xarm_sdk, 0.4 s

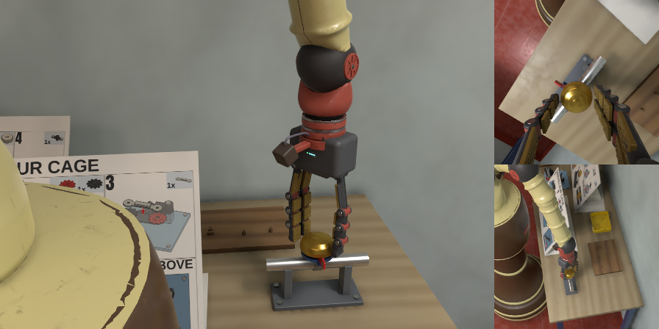R 504 -169 123, 0 0 -100, 39 92 0, 63. Camera -101 -314 516, 84 37 -40, 40 -92 -2
arm.set_servo_cartesian([504.0, -168.7, 123.0, 179.9, 0.1, 157.0])
arm.set_gripper_position(405)

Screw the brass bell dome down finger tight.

arm.set_servo_cartesian([504.1, -169.1, 127.6, 180.3, 0.1, 213.0])
